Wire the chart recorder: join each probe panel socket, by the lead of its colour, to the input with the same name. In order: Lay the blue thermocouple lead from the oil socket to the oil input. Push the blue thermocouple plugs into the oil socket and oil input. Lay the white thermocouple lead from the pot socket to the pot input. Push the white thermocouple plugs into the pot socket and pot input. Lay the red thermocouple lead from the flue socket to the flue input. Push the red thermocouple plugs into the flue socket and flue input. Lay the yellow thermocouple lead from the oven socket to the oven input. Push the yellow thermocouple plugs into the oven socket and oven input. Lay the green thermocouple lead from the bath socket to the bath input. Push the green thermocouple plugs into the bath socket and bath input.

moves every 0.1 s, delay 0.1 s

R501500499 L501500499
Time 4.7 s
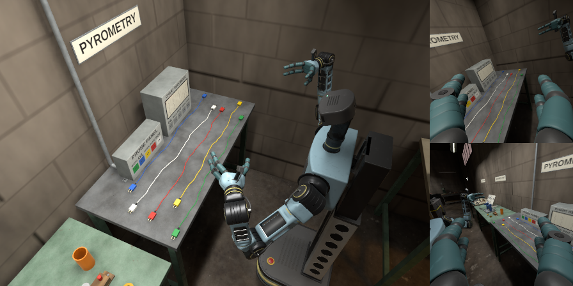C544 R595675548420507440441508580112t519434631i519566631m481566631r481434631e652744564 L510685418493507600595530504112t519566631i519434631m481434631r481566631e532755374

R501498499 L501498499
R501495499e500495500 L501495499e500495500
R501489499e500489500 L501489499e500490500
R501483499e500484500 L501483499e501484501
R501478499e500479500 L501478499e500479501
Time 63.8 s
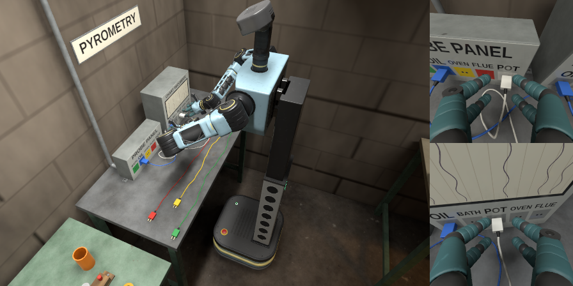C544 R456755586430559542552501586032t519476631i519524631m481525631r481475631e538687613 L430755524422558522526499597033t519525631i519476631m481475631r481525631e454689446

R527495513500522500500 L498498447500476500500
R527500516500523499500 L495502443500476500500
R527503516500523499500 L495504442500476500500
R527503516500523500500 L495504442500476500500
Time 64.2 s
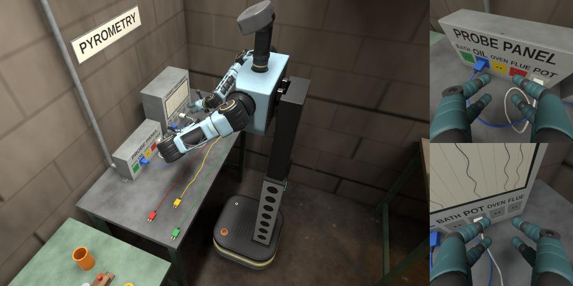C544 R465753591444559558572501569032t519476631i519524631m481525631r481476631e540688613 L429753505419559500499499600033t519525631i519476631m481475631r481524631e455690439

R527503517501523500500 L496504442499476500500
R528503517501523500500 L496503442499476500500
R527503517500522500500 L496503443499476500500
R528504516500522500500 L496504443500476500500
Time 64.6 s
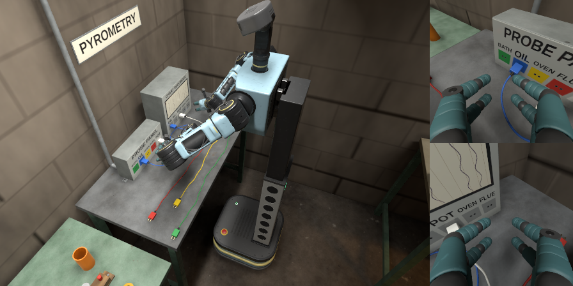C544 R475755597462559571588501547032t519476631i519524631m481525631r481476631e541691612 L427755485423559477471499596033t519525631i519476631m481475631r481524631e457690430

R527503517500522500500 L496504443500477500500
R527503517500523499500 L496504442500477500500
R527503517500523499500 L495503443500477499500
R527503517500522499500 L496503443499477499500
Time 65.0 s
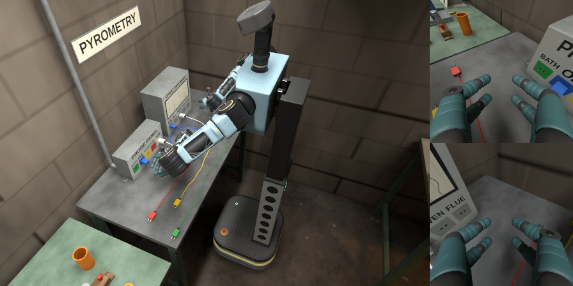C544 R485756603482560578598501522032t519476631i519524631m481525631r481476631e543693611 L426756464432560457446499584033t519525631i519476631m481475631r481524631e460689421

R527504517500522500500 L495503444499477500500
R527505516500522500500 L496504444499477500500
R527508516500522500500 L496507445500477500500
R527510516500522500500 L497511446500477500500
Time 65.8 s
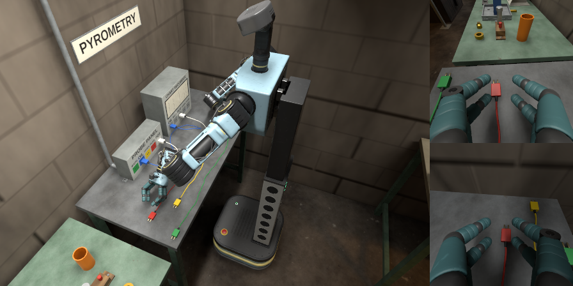C544 R504763615525560576595500469032t519476631i519524631m481525631r481476631e548696610 L424764426465560428410500544033t519525631i519476631m481475631r481524631e466685408

R510511505500508500500 L501509485
L501504493500497500500
R502501501
hold
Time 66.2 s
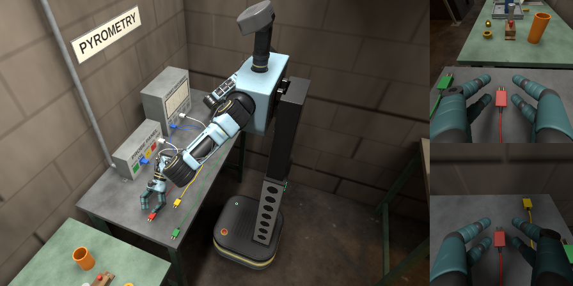C544 R508767617532560574592500460032t519476631i519524631m481525631r481476631e549697609 L424767420471560425407500536033t519525631i519476631m481475631r481524631e467686408

R501500500
hold
hold
L501499501
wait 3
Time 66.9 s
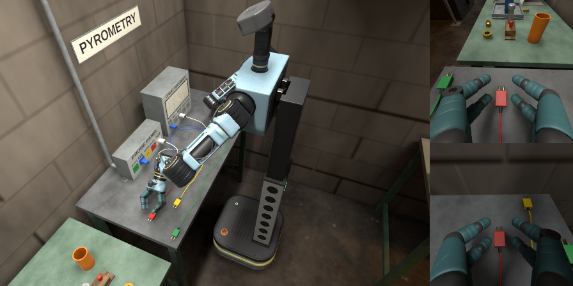C544 R508767617532560574592500460032t519476631i519524631m481525631r481476631e549697609 L424767421471560425407500536033t519525631i519476631m481475631r481524631e467686408

R500505502500498501500 L501505501500502500500
R499511503500497501500 L502511502500503500500
R499517503500496501500 L502517502500503500500
R499520501 L502519501
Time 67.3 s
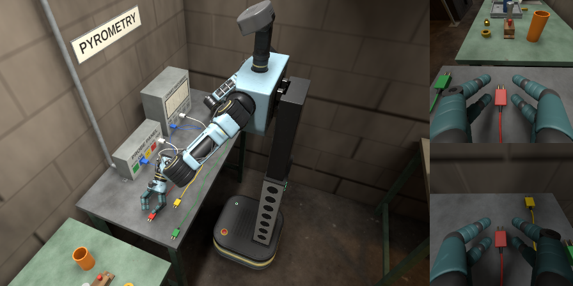C544 R507769618530560574593500462032t519476631i519524631m481525631r481476631e549698609 L424769421470560426408500538033t519525631i519476631m481475631r481524631e467687409

R500518501500498500500 L502517500
R501514500 L501513500500501500500
L501507500
hold
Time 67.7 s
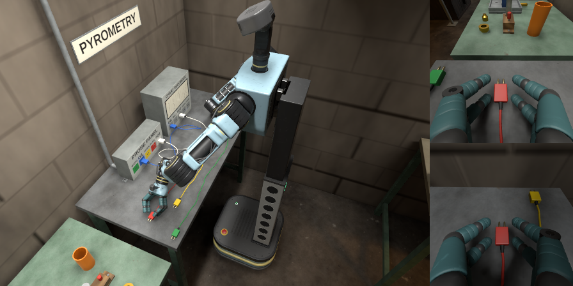C544 R507775618529560575593500464032t519476631i519524631m481525631r481476631e547700607 L424775421469560426408500539033t519525631i519476631m481475631r481524631e467690411

hold
R501500500
hold
Lm500508500r500492500
Lm500520495r500480496
Lm500524491r500476491
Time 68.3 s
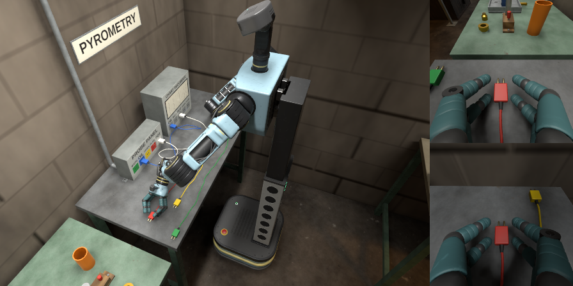C544 R507776618528560575593500464032t519476631i519524631m481525631r481476631e547700607 L424776421469560426408500540033t519525631i519476631m481477631r481523631e467691411

Lm500523490r500477490
Lm500523490r500477490
hold
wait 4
Rm500487501r500513501
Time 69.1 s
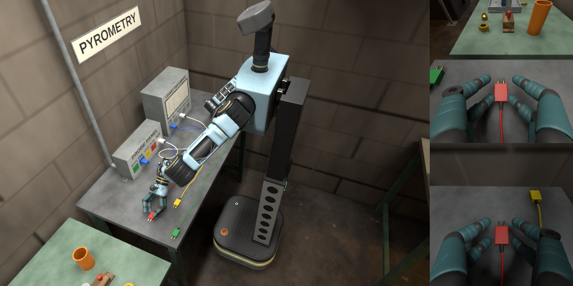C544 R507776618528560575593500464032t519476631i519524631m481525631r481476631e547700607 L424776421469560426408500540033t519525631i519476631m481482631r481517630e467691411

Rm500476491r500524491
Rm500476491r500524491
Rm500477490r500523490
Rm500477490r500523490
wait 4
R499492500500497500500 L500491502500504501500
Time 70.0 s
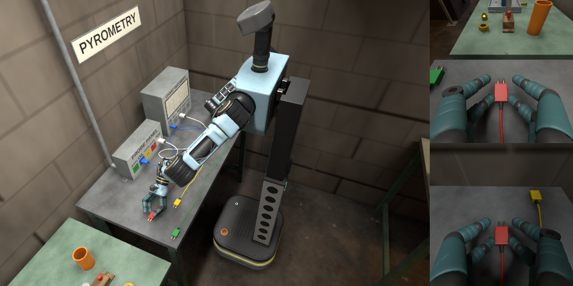C544 R507776618528560575593500464032t519476631i519524631m481518631r481483631e547700607 L424776421469560426408500540033t519525631i519476631m481482631r481517630e467691411

R496483500500493500500 L498482505500508501500
R492473501500488500500 L496471511500513500500
R489468502500484500500 L494466516500517500500
R486469503500481500500 L493467523500520500500
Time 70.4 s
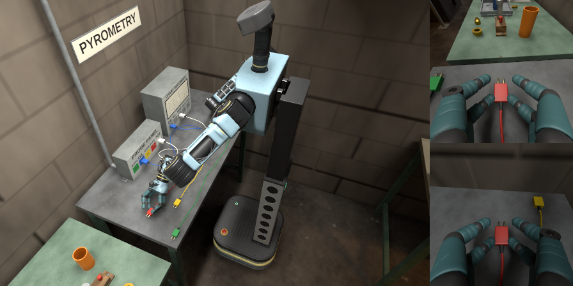C544 R505770618521560577596500474032t519476631i519524631m481518631r481483631e549698609 L423769424461560430413500549033t519525631i519476631m481482631r481517630e467688409

R483474502501480500500 L493473528500521500500
R481480501501479500500 L493481534500522500500e495492501
R479484501501479500500 L493487538500522501500
R478488500500479500500 L494490541500522501500
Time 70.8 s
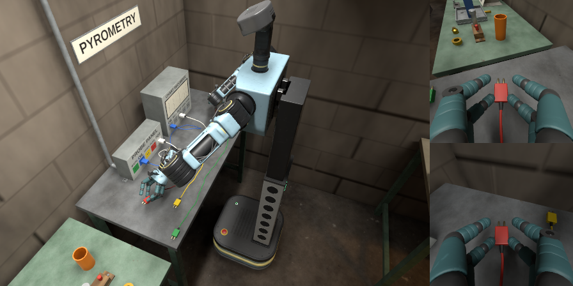C544 R498761619501560580600500498032t519476631i519524631m481518631r481483631e551692614 L420760434444560443429500570033t519525631i519476631m481482631r481517630e467683405

R478491500500479500500 L495492542500522501500
R479493499500479500500 L497492545500522500500
R479493498500479501500 L500493546500522500500
R480494496500478501500 L503494549500523500500
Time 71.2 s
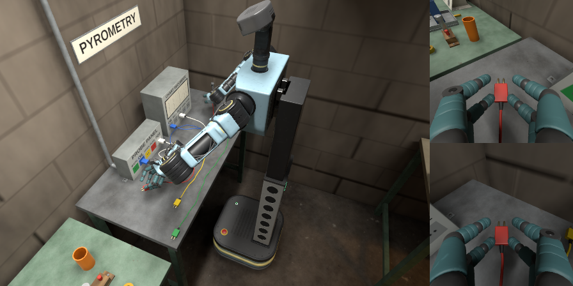C544 R489758619481560578597500523032t519476631i519524631m481518631r481483631e553688616 L417757450431560460450500586033t519525631i519476631m481482631r481517630e464683408

R481495495500478500500 L505494551500523500500
R482495493500478500500 L508495554500522500500
R483495492500479500500 L511496556500522500500
R484496490500479501500 L513496558500522501500
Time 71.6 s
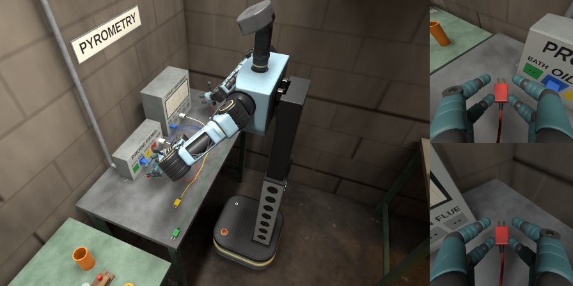C544 R482756617461560570588500548032t519476631i519524631m481518631r481483631e555685618 L418756469423560479475501597033t519525631i519476631m481482631r481517630e462684413

R484497490500479500500 L515496559501521501500
R485498489500479500500 L517497559501521500500
R484499489500478500500 L517497559500521500500e490505529
R484501490500478500500e503491504 L516499558500521500500
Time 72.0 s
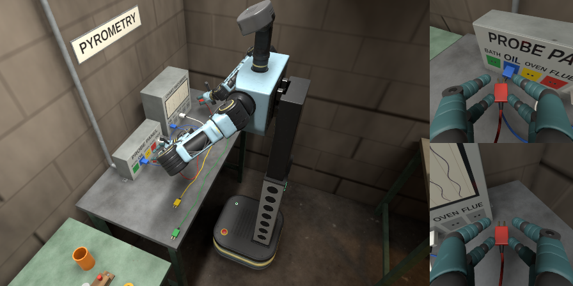C544 R475755613445560558573500569032t519476631i519524631m481518631r481483631e557682619 L423755491420559500500500600033t519525631i519476631m481482631r481517630e459688421

R483504492500478500500 L512501555500521500500
R481509496499479500500 L504509547501521500500
R480514499499480501500 L496516536501521500500
R482516501499483501500 L490519523500518500500
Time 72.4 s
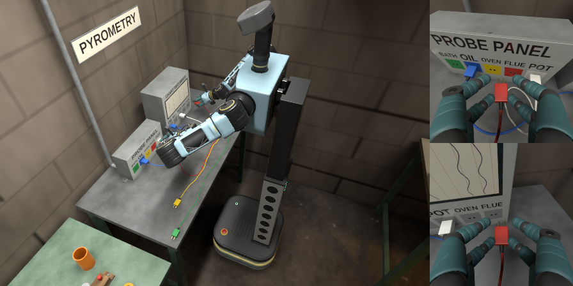C544 R468758610432560542552500585032t519476631i519524631m481518631r481483631e558680620 L426756510422559520526501597033t519525631i519476631m481482631r481517630e456689431

R486515502500487500500 L488518512500514499500e497496505
R492510502 L491512504e497495503
Le498496501
R500501500
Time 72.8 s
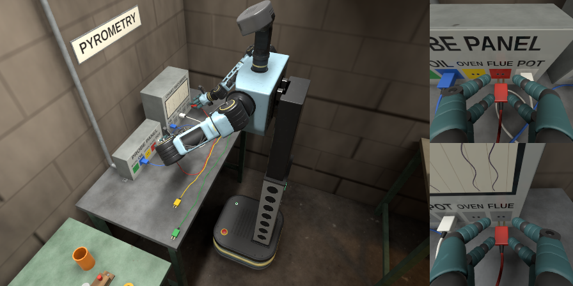C544 R463763611426560532540500592032t519476631i519524631m481518631r481483631e556680620 L423762516426560532540501592033t519525631i519476631m481482631r481517630e455688434

hold
hold
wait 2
L500500498
hold
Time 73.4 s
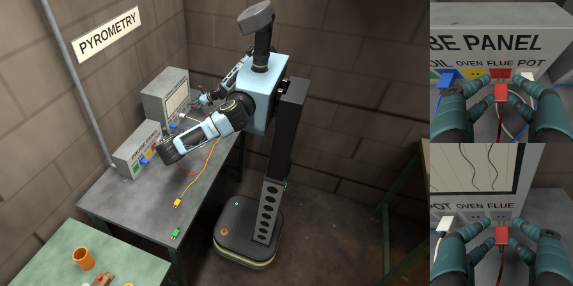C544 R463763611426560532540500592032t519476631i519524631m481518631r481483631e556681620 L423762515426560532540501592033t519525631i519476631m481482631r481517630e455688434

hold
hold
R498499500 L497500500
R495499501 L494500501501501500500
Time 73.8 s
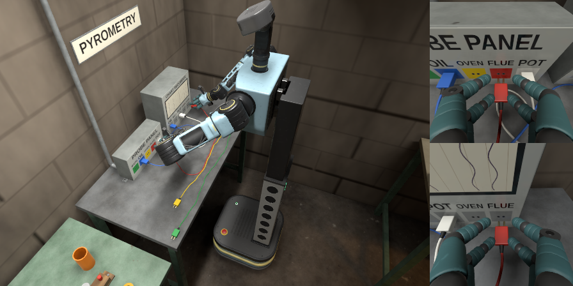C544 R463763611426560532540500592032t519476631i519524631m481518631r481483631e556681620 L422762515426560532540501592033t519525631i519476631m481482631r481517630e455688434

R493499501 L493500502
R494499501 L494500502
R494499501 L494499502
R495499501 L495499502
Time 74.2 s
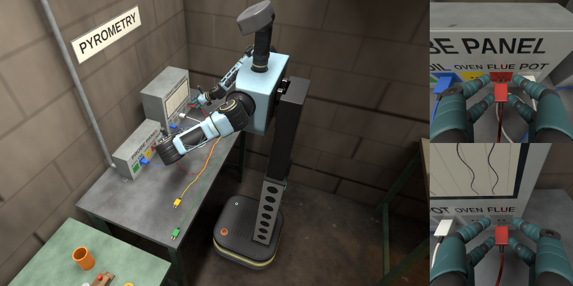C544 R461763612426560532540500592032t519476631i519524631m481518631r481483631e555681620 L420763516427560533541500591033t519525631i519476631m481482631r481517630e455688434

R495499502 L495499502
R495499502 L495499502e496495508
R494499502 L494499503e495493510
R494499502 L493499503e494492511
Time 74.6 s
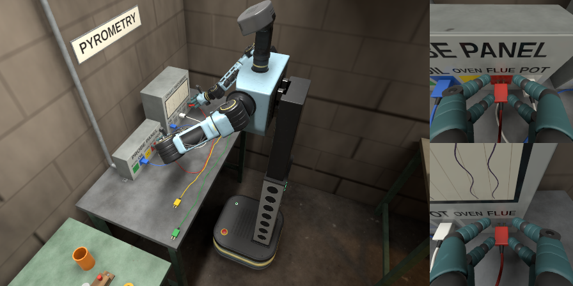C544 R459763612426560532540500592032t519476631i519524631m481518631r481483631e554681619 L418762517427559533541500591033t519525631i519476631m481482631r481517630e454687435

R494500502 L493500502e497496506
Le498498503
hold
hold
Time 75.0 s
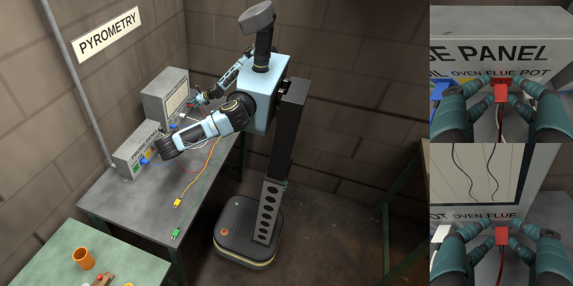C544 R458763613427560532540500592032t519476631i519524631m481518630r481483631e553681619 L417762517427560533541500591033t519525631i519476631m481482630r481517630e453685437

hold
R498499500m500482493r500518493 L498500500m500517493r500483493
R499499500m500494498r500506498 L499500500m500506498r500494498
R500499500t500499500i500501500m500501500r500499500 L500500499t500501500i500499500m500499500r500501500
R502500499t500496500i500504500m500503500r500497500 L501501499t500504500i500496500m500497500r500503500
R505501497500499501500t500497500i500503500m500504500r500496500 L505502497t500502500i500497500m500497500r500503500
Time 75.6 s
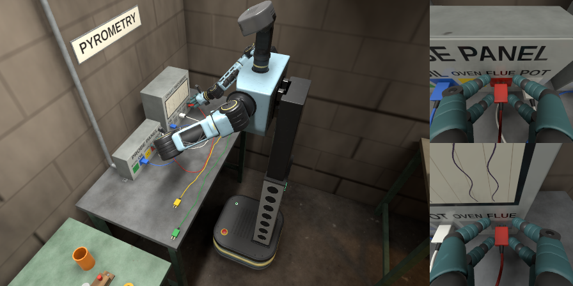C544 R458763613427560531540500592033t519476631i519525631m481519631r481481631e553681619 L417762517427560533541500591033t519525631i519475631m481481631r481518631e453685437

R510502495 L509502495
R513502494m500505500r500494500 L512502494m500495500r500505500
R513502495m500505500 L513502493m500495500r500506500
R509501496r500496500
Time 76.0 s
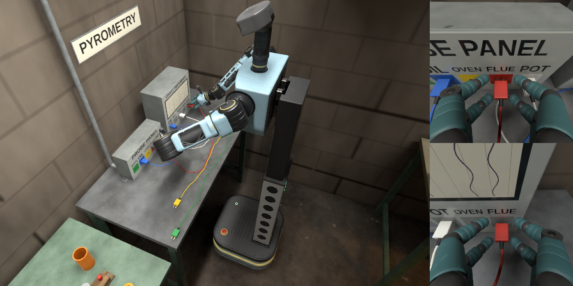C544 R460763612426560531539501592038t519473631i519527631m481523631r481477631e555681619 L419763516427560533541500591038t519527631i519473631m481477631r481522631e453686436

hold
hold
Lm500499500
L501500499
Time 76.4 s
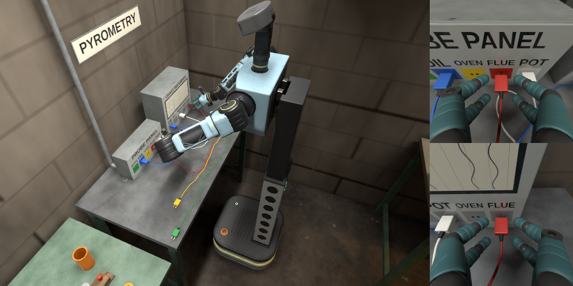C544 R463764611426560531539501592038t519473631i519527631m481527631r481473631e556681619 L421764515427559533541500591038t519527631i519473631m481474631r481527631e454686436

hold
hold
hold
R501499499 L502500499
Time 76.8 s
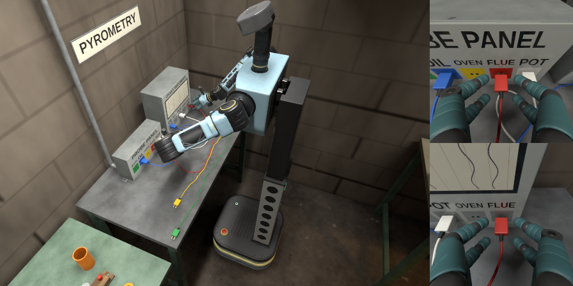C544 R463764611426560531539501592038t519473631i519527631m481527631r481473631e556681619 L422764515427559533541500591038t519527631i519473631m481473631r481527631e454686436

hold
hold
hold
Lt500494500i500506500m500509500r500491500
Lm500514501r500486501
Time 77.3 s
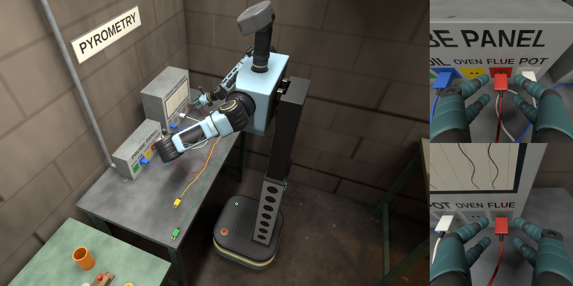C544 R463764611426560531539501592038t519473631i519527631m481527631r481473631e556681620 L422764515427559533541500591038t519527631i519473631m481473631r481527631e454687436

Lm500514500r500486500
Lm500514499r500486499
hold
hold
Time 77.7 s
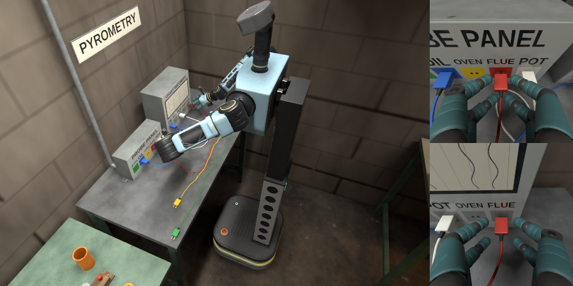C544 R463764611426560531539501592038t519473631i519527631m481527631r481473631e556681620 L422764515427559533541500591027t519521631i519479631m481489631r481510631e454687436

Lm500506498r500495499
L500499499m500509497r500492498
Lm500512496r500490497
Lm500515494r500488495
Lm500517492r500486493
Lm500519491r500484492
hold
Rt500506500i500494500m500491500r500509500
Rm500486501r500514500
Rm500486500r500515500
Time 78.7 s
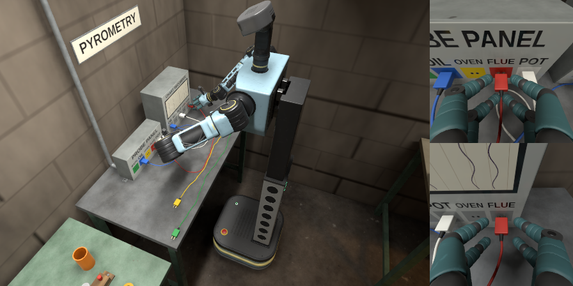C544 R463764611426560531539501592036t519474631i519526631m481525631r481475631e556681620 L422764515427560533541500591026t519521631i519479631m481491631r481509631e454686435

Rm500486499r500514499
hold
hold
Rm500495499r500506498
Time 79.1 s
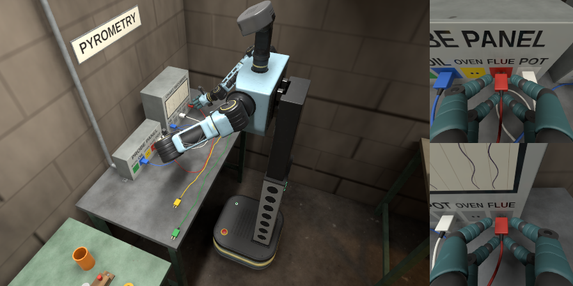C544 R463764611426560531539501592027t519479631i519522631m481510631r481490631e556681620 L422764515427560533541500591026t519521631i519479631m481491631r481509631e454686435

Rm500492498r500509497
Rm500489496r500511496
Rm500487495r500514494
Rm500485493r500516493
Rm500483491r500518491
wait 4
R500500500
hold
hold
hold
R495499502 L496500501
R491499503 L491500503
R487499505501500500500 L487500505
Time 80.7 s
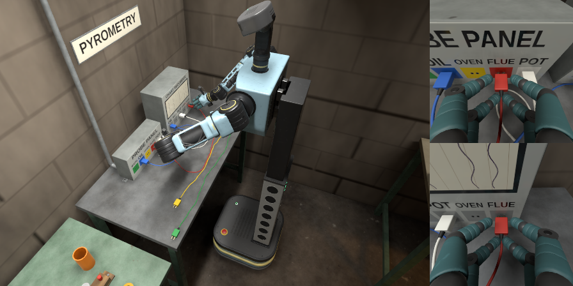C544 R463764611426560531539501592027t519479631i519521631m481509631r481491631e556681619 L422764515427560533541500591026t519521631i519479631m481491631r481509631e454686436

R483499506 L483500507
R481500508 L481501508
R481501508m500495498r500504498 L481501508
R480501509m500492498r500505498 L480501509m500504498r500495498
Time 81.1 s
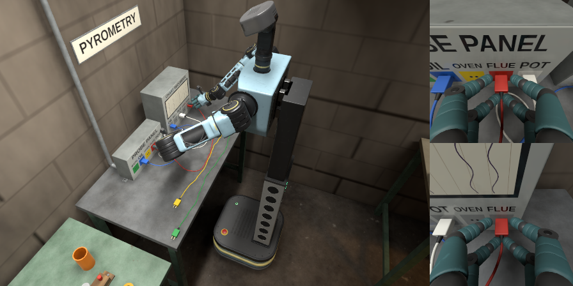C544 R461764612426560531539500592027t519479631i519521631m481509631r481492631e553682619 L420764516427560533541500591026t519521631i519479631m481492631r481509631e453686437

R478501509m500490497r500507497 L478501510m500505497r500492497
R478501509m500488497r500509497 L478501510m500507496r500490496
R479501508m500485497r500511497 L479501509m500510497r500487496
R484501506m500486497r500514497 L484500506m500514497r500486496
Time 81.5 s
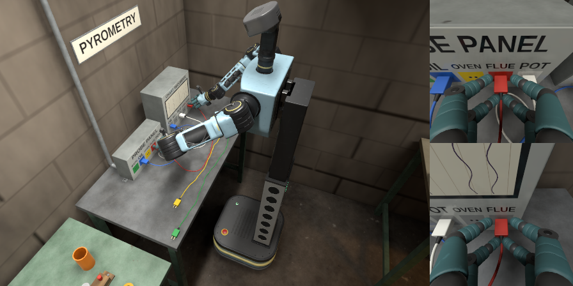C544 R460764612427561531539500592027t519479631i519521631m481509630r481491630e552682619 L420764517428561533541500591026t519521631i519479631m481490630r481509630e453686438

R489501503 L490500503m500513499r500485496
R494501501 L495500501
R499501500 L499500499
R501501499 L502501498m500504498r500497497
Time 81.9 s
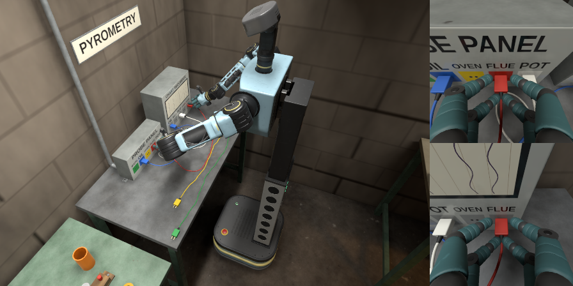C544 R461763612427561531539500592027t519479631i519521631m481509632r481492632e553682619 L420763516428561533541500591026t519521631i519479631m481491632r481509632e453686437

R503501498m500496496r500504496 L503501498m500505496r500494495
Rm500495495 L503501498m500506495
Rm500495495r500503495 Lm500507494r500490493
Rm500491494r500507494 Lm500510493r500487492
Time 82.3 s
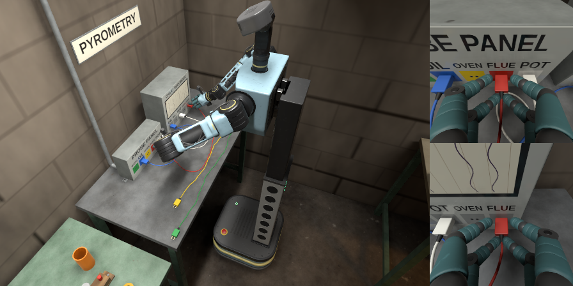C544 R461764612426560531539500592027t519479631i519521631m481509631r481491631e555681620 L420764516427560533541500591026t519521631i519479631m481491631r481510631e453686436

Rm500489494r500509495 Lm500512493r500484492
Rm500486494r500512495
Rt500497500i500503500m500513502r500487502 Lt500503500i500497500m500487502r500513502
R504498497m500521502r500480502 Lm500480502r500520502
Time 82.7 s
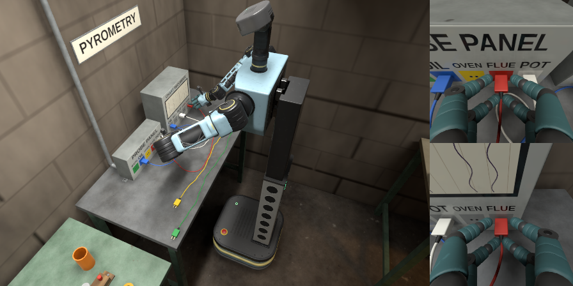C544 R461764612426560531539500592027t519479631i519521631m481509629r481491629e555682619 L420764516426559533541500591026t519521631i519479631m481491629r481509629e454686436

R504497497m500522501r500478502 L504497497500499500500m500479501r500522501
R504491497500502500500m500509500r500491501 L504491497500497500500m500491500r500510500
R506483497500506500500m500501500r500499500 L506484496500494500500m500499500r500501500
R513475498500511500500m500497500r500503500 L511476491500490500500m500503500r500497500
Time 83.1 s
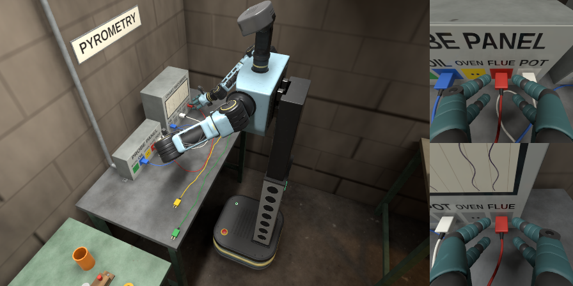C544 R462763611426560532539500592032t519476631i519524631m481528631r481472631e556681620 L422763515426559532540500592032t519524631i519476631m481472631r481528631e454686435

R521472499500515500500r500503500 L515472484501485500500
R528478502500519500500 L517478475501481500500
R533488506500521500500m500499500 L516488468500479500500
R535497509500522500500 L514498463500478500500
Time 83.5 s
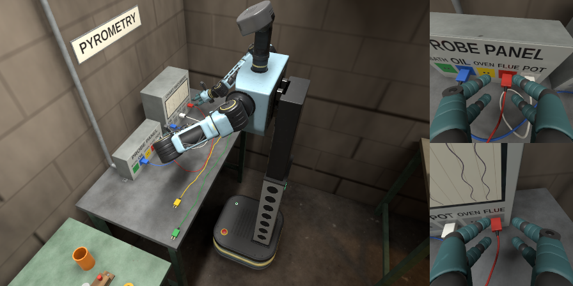C544 R468754611432560543554500584033t519476631i519524631m481525631r481475631e560678621 L426754510422559521525499597032t519524631i519476631m481475631r481525631e454685433

R536502511500522500500 L513502462500477500500
R536504512500523500500 L513504461500477500500
R537505512500523500500 L513505460500477500500
R538505512500523500500 L514505460500477500500
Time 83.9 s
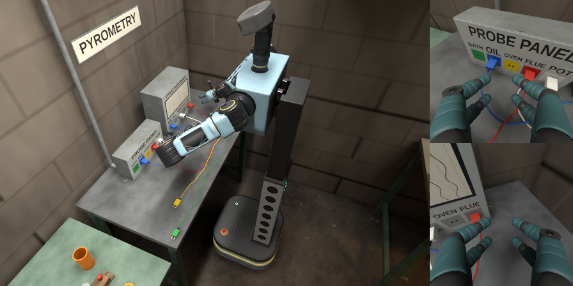C544 R481754616446560559574501568033t519476631i519524631m481525631r481475631e562679621 L430754497420560500499499600032t519524631i519476631m481475631r481525631e456688431

R538505512500523499500 L513505460500477500500
R537505512500523499500 L514505460500477500500
R537505512500523500500 L513505460500477500500
R537505512500522500500 L513505460500477499500
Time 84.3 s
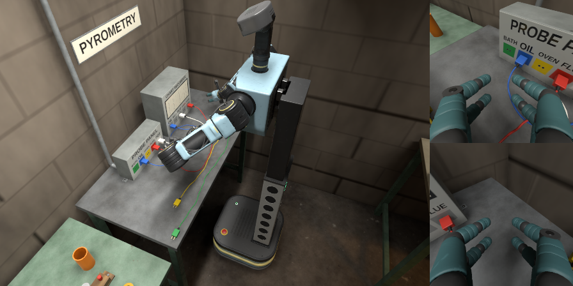C544 R494756620464561571589501545033t519476631i519524631m481525631r481475631e564680620 L435756483423560479472498596032t519524631i519476631m481475631r481525631e458691428

R537505512500522500500 L513505461500477499500
R537505512500523499500 L514505461499477499500
R537504512500523499500 L514505461499478500500
R537504512500523499500 L513505460499478500500
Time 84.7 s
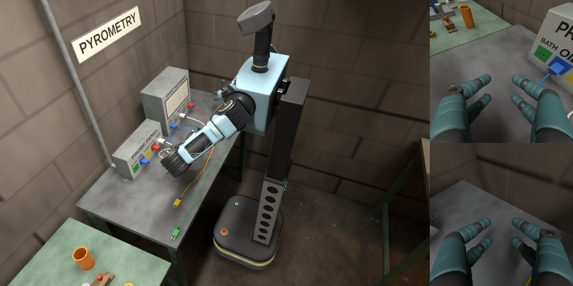C544 R507758625484561578598501520033t519476631i519524631m481525631r481475631e566680620 L440758469433561459447498585032t519524631i519476631m481475631r481525631e461693423

R537505512500522500500 L513505461500478500500
R537507511500522500500 L513507461500477499500
R537510511499522500500 L514510461500478499500
R536513511499522500500 L514513462500478500500
